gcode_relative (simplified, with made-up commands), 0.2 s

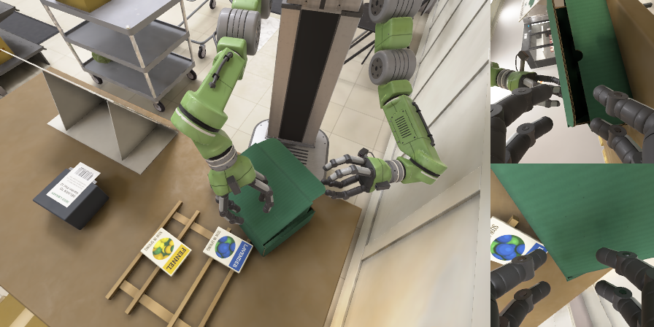R 670 -74 908, 18 41 -89, -52 81 27, 47, tips 19 -32 147, 18 31 147, -18 31 146, -18 -31 147. L 532 103 876, 36 -93 -6, 17 13 -98, 39, tips 19 28 147, 18 -27 147, -18 -28 147, -18 27 147. Base. Camera 902 -30 1460, -53 -13 -84, -24 97 0

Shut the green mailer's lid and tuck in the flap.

T1 G91 G1 X19.0 Y-8.9 Z-6.6 A3.3 B-0.1 C-7.4 S28.9
T1 M100 (thumb) 0.0 5.4 -0.8
T1 M100 (index) 0.0 -6.0 -1.3
T1 M100 (middle) 0.0 -5.8 -1.5
T1 M100 (ring) 0.0 6.0 -1.3
T2 G91 G1 X-19.2 Y-16.6 Z-2.4 A-7.6 B0.5 C0.1 S39.9
T2 M100 (index) 0.0 -1.2 0.0
T2 M100 (ring) 0.0 1.2 0.0
